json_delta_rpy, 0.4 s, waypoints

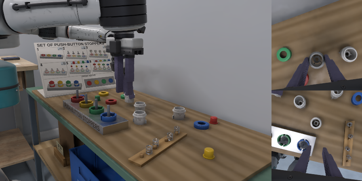R 398 -277 154, 0 0 -100, 1 -100 0, 36. L 589 -74 65, 23 -7 -97, -30 -95 0, 49. Base. Camera -78 -865 344, 65 72 -25, 75 -67 0

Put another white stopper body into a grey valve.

{"right": {"position": {"x": 61.5, "y": 12.2, "z": -51.2}, "rotation": {"roll": 0.1, "pitch": -0.2, "yaw": -26.5}, "grip": 0.53}, "left": {"position": {"x": -94.3, "y": 63.8, "z": 95.4}, "rotation": {"roll": -0.1, "pitch": 0.6, "yaw": -18.7}, "grip": 0.30}, "base": {"forward": -0.1, "left": 0.0, "turn_left": 0.0}}
